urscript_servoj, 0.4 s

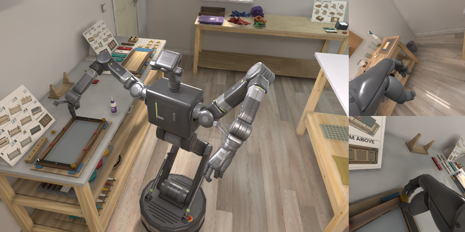R joints 42 112 -63 108 68 -85 127, 200 -659 60, 1 0 -100, -49 -87 -1, 18, tips 14 30 125, 24 63 125, 7 63 125, -10 43 56, -22 42 51. L joints 22 147 -27 120 -20 37 146, 332 393 271, 0 0 -100, -95 30 0, 46, tips 15 -16 124, 24 -77 125, 6 -77 125, -10 -40 66, -22 -39 60. Torso joints 295. Base. Camera 1015 607 1119, -68 -40 -62, -52 85 1
servoj([0.7312, 1.9508, -1.1048, 1.8929, 1.1857, -1.4757, 2.2170]) # right
rq_move(208) # right
set_thumb([0.014, 0.030, 0.125]) # right
set_index([0.024, 0.063, 0.125]) # right
set_middle([0.007, 0.063, 0.125]) # right
set_ring([-0.010, 0.043, 0.056]) # right
set_little([-0.022, 0.042, 0.051]) # right
servoj([0.3753, 2.5581, -0.4676, 2.0898, -0.3429, 0.6459, 2.5544]) # left
rq_move(133) # left
set_thumb([0.015, -0.016, 0.124]) # left
set_index([0.024, -0.077, 0.125]) # left
set_middle([0.006, -0.077, 0.125]) # left
set_ring([-0.010, -0.040, 0.066]) # left
set_little([-0.022, -0.039, 0.060]) # left
set_torso([0.295])
set_base([0.000, 0.000, 0.0000])

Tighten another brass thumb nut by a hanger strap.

servoj([0.7288, 1.9481, -1.1011, 1.8863, 1.1891, -1.4781, 2.2028]) # right
rq_move(243) # right
set_thumb([0.015, 0.032, 0.125]) # right
set_index([0.024, 0.062, 0.125]) # right
set_middle([0.007, 0.062, 0.125]) # right
set_little([-0.021, 0.041, 0.051]) # right
set_index([0.024, -0.076, 0.125]) # left
set_little([-0.021, -0.039, 0.059]) # left
set_base([0.000, 0.000, 0.0001])
